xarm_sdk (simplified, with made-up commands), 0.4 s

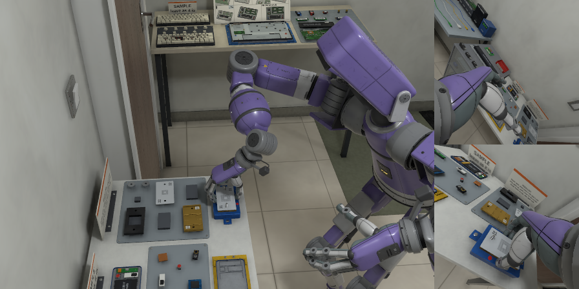R 496 -207 32, 1 -1 -100, 88 -47 1, 55, tips 14 8 124, 23 78 126, 6 78 125, -10 43 56. L 547 233 342, 18 -93 -31, -91 -28 31, 96, tips 15 12 123, 21 -106 124, 4 -106 125, -13 -107 122. Base. Camera 1032 613 1029, -41 -66 -63, -85 53 -1
right.set_servo_cartesian([495.9, -207.3, 32.2, 179.4, 0.0, 61.9])
right.set_gripper_position(489)
right.move_thumb(14.2, 7.6, 124.4)
right.move_index(23.5, 77.7, 125.5)
right.move_middle(6.0, 77.7, 125.5)
right.move_ring(-10.0, 42.6, 56.4)
left.set_servo_cartesian([546.8, 232.6, 341.5, 135.2, -64.1, -31.1])
left.set_gripper_position(850)
left.move_thumb(15.0, 12.0, 123.1)
left.move_index(21.1, -105.6, 124.2)
left.move_middle(3.9, -106.2, 125.3)
left.move_ring(-12.6, -106.9, 121.5)
base.move(0.0, 0.0, 0.0)

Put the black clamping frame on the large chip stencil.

right.set_servo_cartesian([498.5, -207.8, 55.8, 179.3, 0.0, 61.9])
right.set_gripper_position(617)
right.move_thumb(14.7, 4.1, 124.4)
right.move_index(23.5, 88.1, 125.5)
right.move_middle(6.0, 88.1, 125.5)
right.move_ring(-9.9, 40.4, 62.7)
left.set_servo_cartesian([546.8, 232.7, 341.7, 135.2, -64.1, -31.1])
base.move(0.1, -0.1, 0.0)
